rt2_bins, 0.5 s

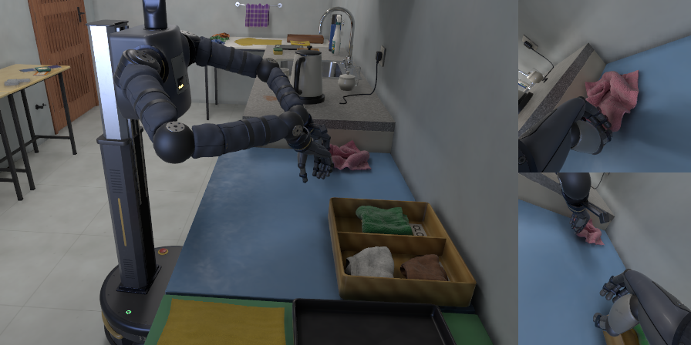R 568 -197 122, 4 5 -100, 66 75 7, 32, tips 15 23 124, 21 70 126, 4 70 125, -12 71 122, -27 73 110. L 602 140 38, 5 7 -100, -67 -74 -9, 0, tips 17 -42 122, 21 -59 126, 4 -55 124, -13 -53 121, -28 -55 110. Base. Camera 558 -1333 670, -11 89 -43, 99 14 2

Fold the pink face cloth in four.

0 125 126 128 128 128 129 171 128 128 128 128 128 128 128 128 128 128 128 128 128 128 128 120 124 129 126 128 117 255 128 127 128 128 130 128 128 130 128 128 129 128 128 129 128 128 128 128
